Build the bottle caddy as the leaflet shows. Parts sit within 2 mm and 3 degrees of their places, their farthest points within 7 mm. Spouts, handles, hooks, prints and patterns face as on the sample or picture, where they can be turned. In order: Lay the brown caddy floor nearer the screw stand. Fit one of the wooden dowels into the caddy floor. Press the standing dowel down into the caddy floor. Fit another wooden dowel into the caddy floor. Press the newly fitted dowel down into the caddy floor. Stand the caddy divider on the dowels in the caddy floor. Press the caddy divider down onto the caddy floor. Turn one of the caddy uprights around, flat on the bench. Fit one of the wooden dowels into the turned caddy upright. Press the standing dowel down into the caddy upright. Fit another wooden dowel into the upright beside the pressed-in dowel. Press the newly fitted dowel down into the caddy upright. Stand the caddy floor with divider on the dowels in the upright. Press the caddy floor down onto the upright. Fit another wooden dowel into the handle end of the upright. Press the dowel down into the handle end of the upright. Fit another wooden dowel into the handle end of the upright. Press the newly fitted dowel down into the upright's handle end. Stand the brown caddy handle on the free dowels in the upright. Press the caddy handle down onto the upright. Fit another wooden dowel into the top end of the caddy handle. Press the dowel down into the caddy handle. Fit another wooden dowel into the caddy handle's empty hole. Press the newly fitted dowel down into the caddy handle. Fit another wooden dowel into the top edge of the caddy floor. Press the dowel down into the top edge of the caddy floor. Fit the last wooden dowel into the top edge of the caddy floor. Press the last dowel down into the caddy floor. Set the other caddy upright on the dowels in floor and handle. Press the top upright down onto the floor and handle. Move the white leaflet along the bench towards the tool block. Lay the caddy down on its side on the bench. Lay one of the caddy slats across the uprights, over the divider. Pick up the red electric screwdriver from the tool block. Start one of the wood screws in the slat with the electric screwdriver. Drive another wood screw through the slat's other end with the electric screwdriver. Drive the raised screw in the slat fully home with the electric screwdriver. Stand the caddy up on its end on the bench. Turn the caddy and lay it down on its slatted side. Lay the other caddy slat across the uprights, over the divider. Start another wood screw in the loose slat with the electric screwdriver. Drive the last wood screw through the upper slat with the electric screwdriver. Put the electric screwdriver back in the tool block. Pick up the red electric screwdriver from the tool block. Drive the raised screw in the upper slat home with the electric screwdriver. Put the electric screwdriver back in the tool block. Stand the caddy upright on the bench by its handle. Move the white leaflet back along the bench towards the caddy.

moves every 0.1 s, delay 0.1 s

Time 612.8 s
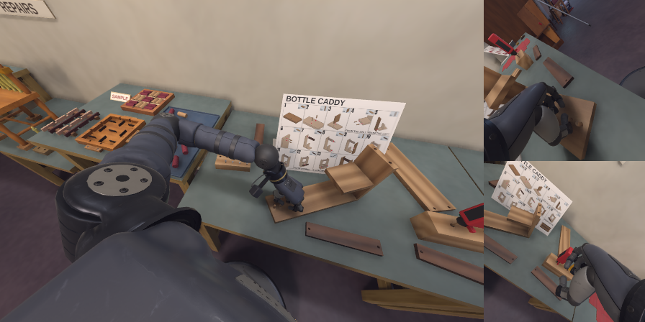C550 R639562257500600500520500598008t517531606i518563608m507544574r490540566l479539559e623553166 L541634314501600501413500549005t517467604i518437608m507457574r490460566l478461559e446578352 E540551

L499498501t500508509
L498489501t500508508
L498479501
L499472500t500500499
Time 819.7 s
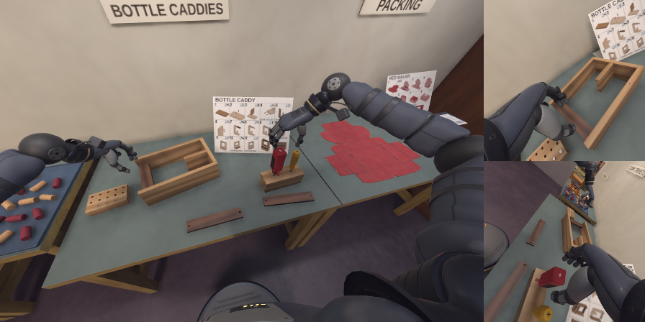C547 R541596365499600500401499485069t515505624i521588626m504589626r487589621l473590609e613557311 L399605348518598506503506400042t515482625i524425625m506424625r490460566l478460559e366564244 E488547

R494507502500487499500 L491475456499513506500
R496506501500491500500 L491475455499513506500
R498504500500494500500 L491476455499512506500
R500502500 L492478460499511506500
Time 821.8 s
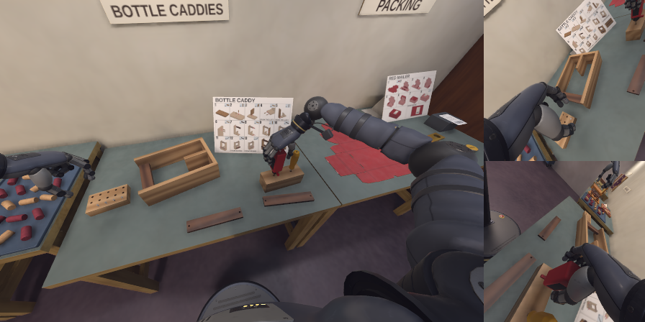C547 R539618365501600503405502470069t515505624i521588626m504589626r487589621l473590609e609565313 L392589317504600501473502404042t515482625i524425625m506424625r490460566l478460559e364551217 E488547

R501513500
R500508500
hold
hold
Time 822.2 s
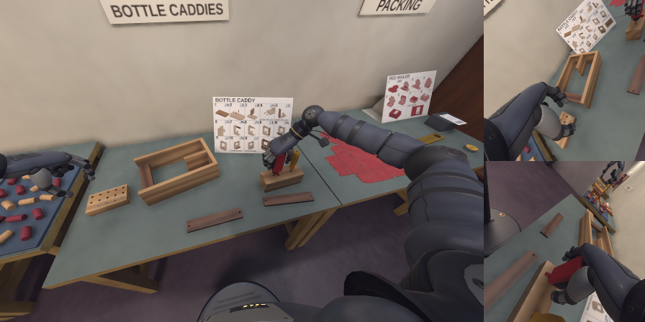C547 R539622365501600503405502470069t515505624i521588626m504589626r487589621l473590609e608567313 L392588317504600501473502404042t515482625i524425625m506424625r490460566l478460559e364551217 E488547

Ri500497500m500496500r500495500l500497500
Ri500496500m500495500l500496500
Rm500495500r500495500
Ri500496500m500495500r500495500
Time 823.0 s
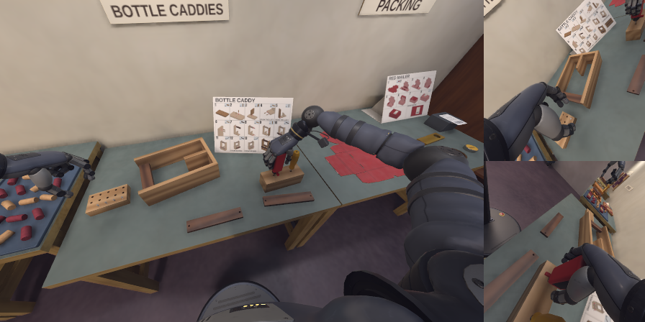C547 R539622365501600503405502470059t515505624i521580626m504578626r487578621l474584611e608567313 L392588317504600501473502404042t515482625i524425625m506424625r490460566l478460559e364551217 E488547

Ri500495500m500494500r500495500
Ri500494500m500494500r500495500
Ri500494500m500497500r500495500
Ri500494500m500500499r500495500
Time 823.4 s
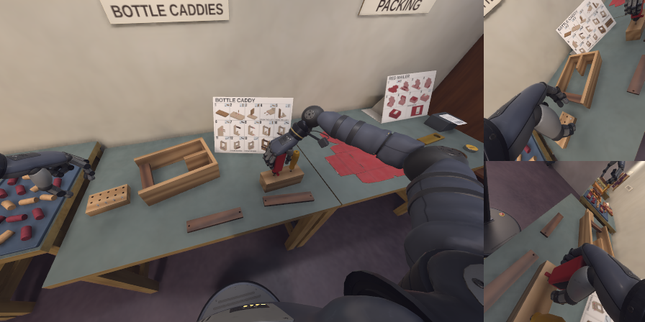C547 R539622365501600503405502470053t515505624i521573626m504573626r487572622l473591609e609567313 L392588317504600501473502404042t515482625i524425625m506424625r490460566l478460559e364551217 E488547

Rt500502500i500498500m500498499r501500500
Rt501516499i500493498m500494498r500498500l500499500
Rt502530497i499486496m500491498r500496499
Rt502537493i499480494m500488497r500494498l500498501
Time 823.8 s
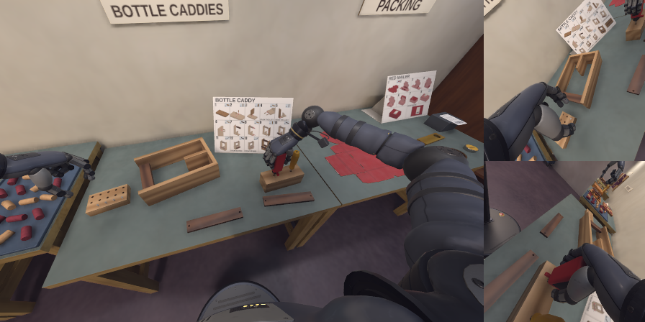C547 R539622365501600503405502470039t516518624i521571625m504571625r487571622l473589609e609567313 L392588317504600501473502404042t515482625i524425625m506424625r490460566l478460559e364551217 E488547

Rt501526495i499479494m500487496r501492498l500497501
Rt501529492i499473492m501481495r501493498
Rm501482495l500499500
hold
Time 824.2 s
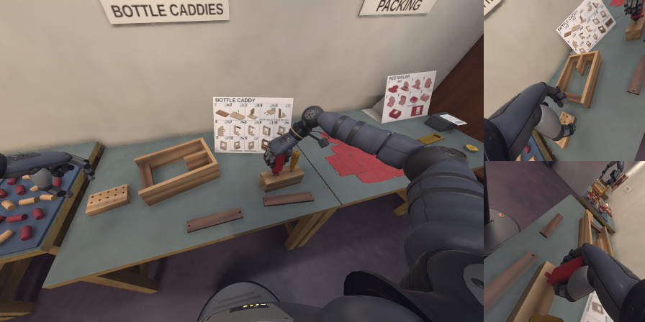C547 R539622365500600503405501470036t516519624i520570626m504570626r488569621l473587610e609567313 L392589317504600501473502404042t515482625i524425625m506424625r490460566l478460559e364551217 E488547

Rr500494499
hold
Rt500529491m501483494l500499500 Lt500506501i500491500m500497501r500500501
Rr501493498 Lt499524500i499475497m500483500r499498515l501501506
Lt499540492i498457488m499464493r497476541l499495529
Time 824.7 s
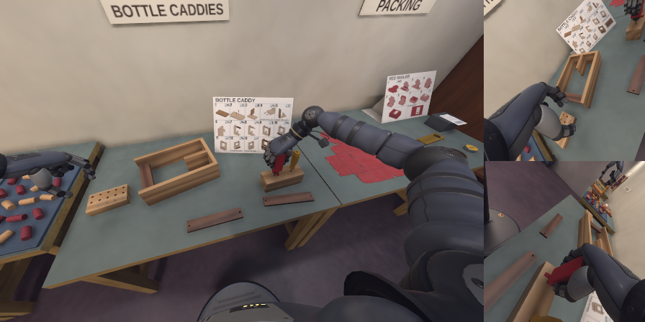C547 R539622365500600503405501470036t516519624i519570626m504569626r487569622l472586610e609567313 L392589317504600501473502404058t515490626i524415625m506419626r490460570l479461561e364551217 E488547

Lt500543484i497459484m498456486r496436545l495461545
Lt498531483m498463484r498413520l487424525
Rt499530492r501493498l500499500 Lt499516488i499486491r500433497l490424498
Lt501506493m499491494l498452479
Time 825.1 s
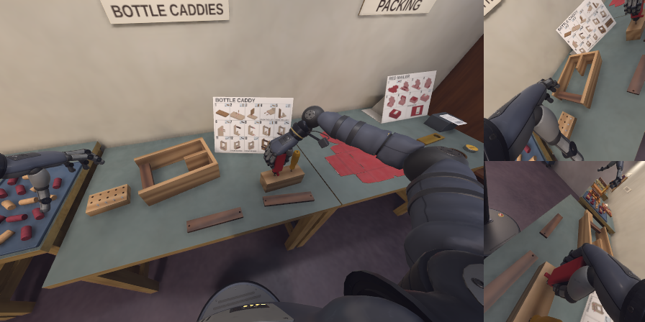C547 R539622365500600503405501470036t516518624i519569626m504569626r487568622l473586610e609567313 L392589317504600501473502404096t513534609i521374609m504372610r487378610l468393599e364551217 E488547

Lt502503497r501491495l501482484
L501501500t501497503i500504504m500505504r500503504l504506505
R502498500t498530492l500499500 L505503500t500488510i500512510m500512510r500511509l503511510
R502495500 L511507501500498500500i500512510m500512510r500513510
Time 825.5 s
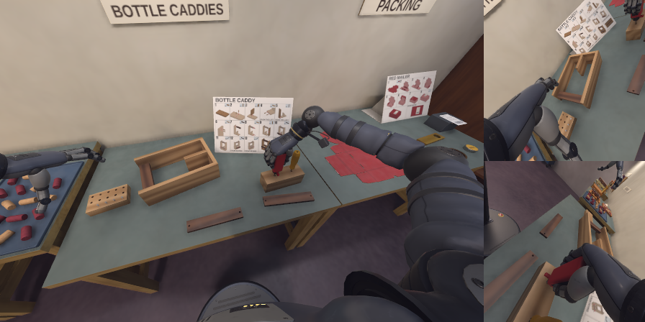C547 R539622365500600503405501470036t516518624i519569626m504569626r487568622l473585610e609567313 L393589317504600501473502404096t515532611i521375612m504375613r487375610l471385594e364551217 E488547

R501487500 L520514502500496500500t500490507i500513509m500512509r500513509l501510508
R500479500 L528520502500495500500t501494503i500514508m500512507r500512508l501511508
R500475499 L535526501500493499500t500496502i500513507m500513506r500512506
R500472499 L540530502501492499500t500496502i500512505m500512504r500513503l500510505
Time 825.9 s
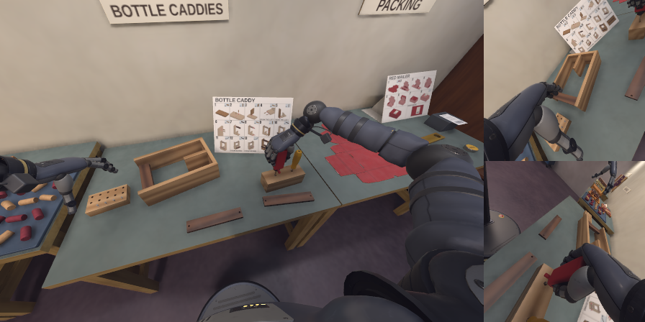C547 R539616365500600503405501470036t515518624i519569626m504568626r487568622l473584610e609564313 L403597318504600501481501402096t515521618i521392623m504391623r487391620l472397603e364554221 E488547

R500471499e502486501 L544532502500492499500t500495503i500512502m500511502r500512501
R500471499500502500500t497530491m501483493l500499500 L544531503500492499500t500492505i500509501m500511501r500513500e501518530
R502471498500505500500 L543530503500492499500t500493504i500512500m500512500r500512500l500501501e503519534
R504470497499509500500 L543530503501492499500t500489503i500512500m500512500r500512500l501508503
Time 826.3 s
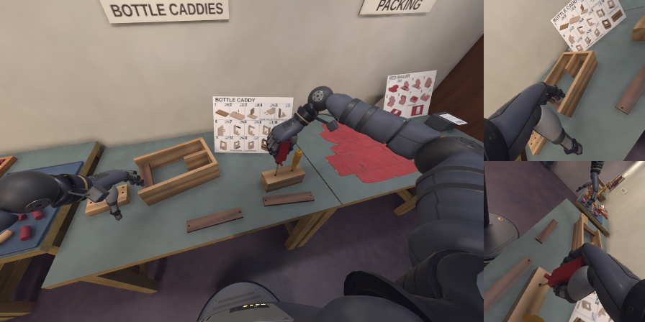C547 R539603364501600503404501473036t514517624i519568626m504568626r487568622l472583610e611559312 L422611319505600501492502400093t515514622i521406626m504405626r487407621l472403606e364561232 E488547

R508469496499513500500 L543532502500491499500t500488502m500510500r500505500l501510503
R511468495499515500500 L543531502500491499500m500505500r500504500
R514469494499517500500 L543531503500492500500t500488500m500503500
R516470493499518500500 L543531503501492500500t500488500
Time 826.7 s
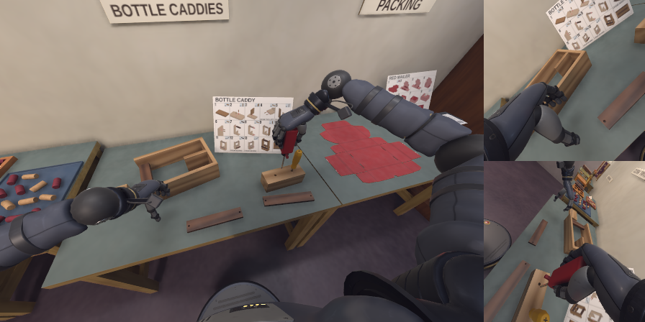C547 R544590362501600501400501494036t513517624i519568626m504568626r488568622l472583610e617555307 L441624320506600502504501400070t515500625i521415625m504415625r488414621l473413609e370576250 E488547

R517470493499518500500 L542531503501491499500t500497501i500503500m500502500
R516470493499518500500 L542531502500491499500t501487500i500509499m500505499
R516470494499518500500 L543531502500492499500t500499500i500501500m500501500e537536530
R517471494500518501500t500532492i501478492r500493498 L542530503500492499500t501487499i500504500m500502500
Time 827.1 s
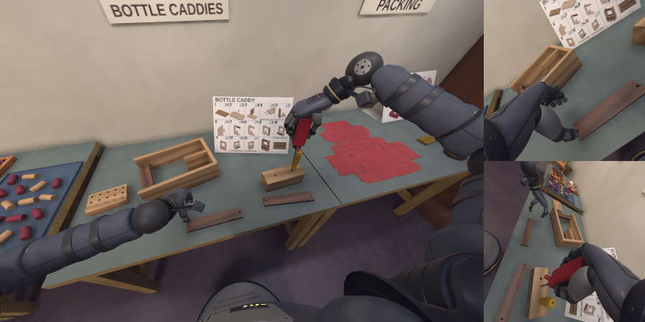C547 R551578360501600499402501521036t513517624i519567626m504568626r488568622l472583610e623551299 L459638321508600503517502402053t515488625i521421625m504418625r488415621l473413609e385593264 E488547

R517471495500518501500 L538528502500493500500t500502499i500495500m500497500
R517471495500518500500 L533524501500494500500i500496500
R517471495500518500500 L523516501501496500500
R517472495500518500500 L513510501501497499500
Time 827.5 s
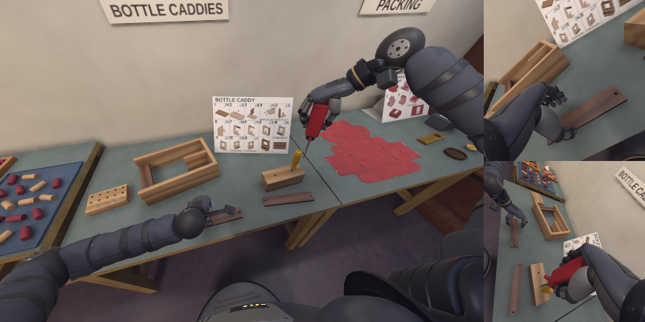C547 R558566358500600499412500547036t513517624i521567626m504568626r487568622l472583610e627548293 L473648322507600504526502403059t515490624i521416625m504416625r488415621l473413609e399604270 E488547

R516472495500518500500 L505505500
R515473495500518500500
R514475496501517500500
R512478497501514500500 L500499500
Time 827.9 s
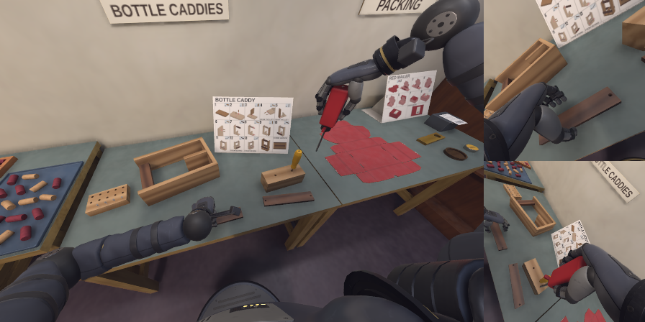C547 R565555356499600500427499568036t513517624i521567626m504568626r487568622l472583610e629546289 L474649323508600504527502404059t515490624i521416625m504415625r488415621l473413609e400605270 E488547

R508485497500509499500t501532492
R505491498500506499500
R502495499e501496497
hold
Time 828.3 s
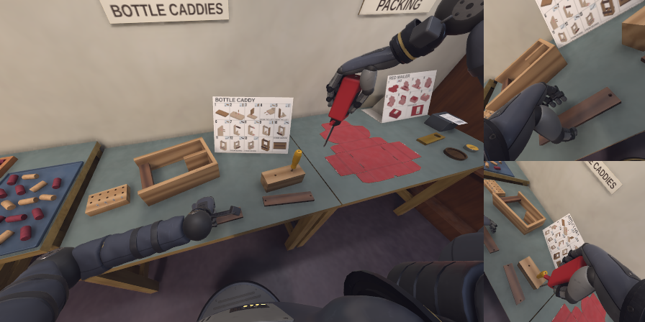C547 R568551355500600500435500576036t514517624i521567626m504568626r487568622l472583610e630545288 L475649323508600504527502404059t515490624i521416625m504415625r488415621l473413609e400605270 E488547

hold
hold
L500503500
R499499500500500500500 L500507500
L500511500499500501500e501500500
